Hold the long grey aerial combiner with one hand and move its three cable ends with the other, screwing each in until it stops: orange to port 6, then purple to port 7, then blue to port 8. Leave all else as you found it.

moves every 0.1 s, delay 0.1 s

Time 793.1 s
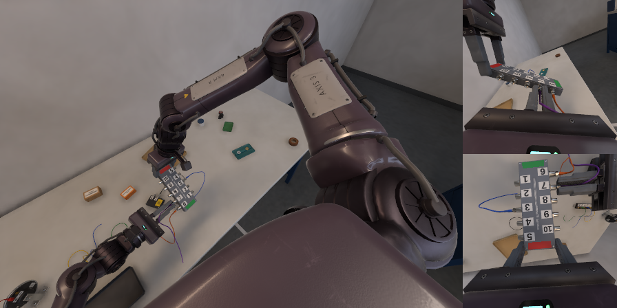C551 R437637340462593503444479420059e528534340 L446652315556521580566547441007e421619186

L501499499521508530500
L500499499530511542500
L500499499532512546500
L500499499533512546500e479488503
L501499499533513546500
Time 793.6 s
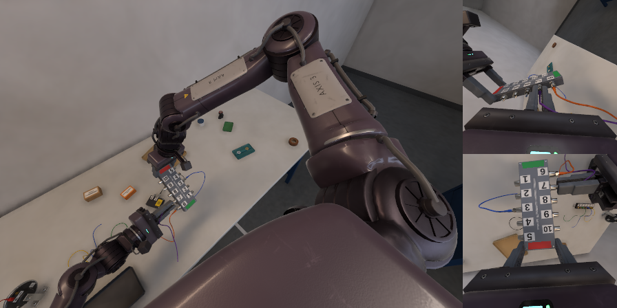C551 R437637340462593503444479420059e528534340 L446652315556521580518591463007e415616186

L501499499533513547500
L501499499533512547500
L501499499533512547500
L501498500533512546500
L501498500533512546500
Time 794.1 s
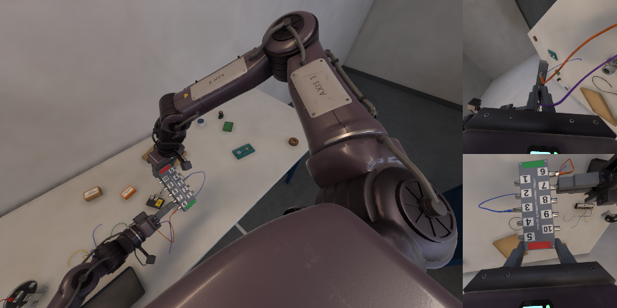C551 R437637340462593502444479420059e528534340 L446653314556522580436572526007e406609187

L501498500533512547500
L501498499533512547500
L501499499534513547500e487488509
L501499499534513546500
L501499499533512546500
